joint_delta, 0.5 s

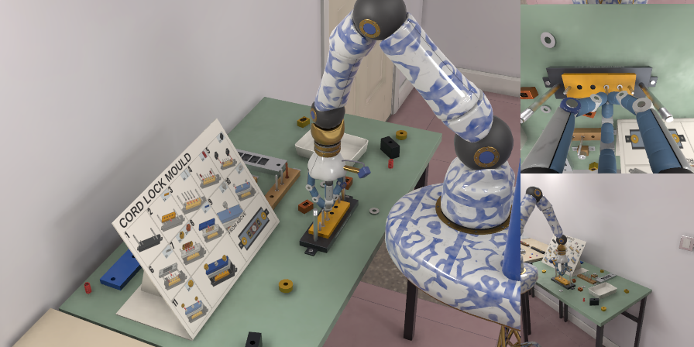R joints -21 33 -28 131 40 24 -100, 404 -18 74, 1 1 -100, 49 87 1, 2, tips 0 -8 146, 8 4 146, -8 5 146. Torso joints 583. Base. Camera -198 1341 1209, 41 -71 -57, -88 -46 -5

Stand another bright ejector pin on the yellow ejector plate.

R502502503500502498498503t500498500i501501500m499501500 B500500500
